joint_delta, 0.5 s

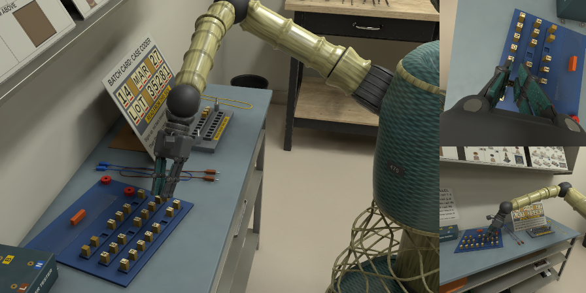R joints 129 50 50 108 101 44 18, 812 -215 105, 45 30 -84, 55 -83 0, 15. Torso joints 451. Base. Camera 1294 830 939, -45 -72 -52, -85 53 1

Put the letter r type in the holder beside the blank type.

R567644475578508564407493 B500500500
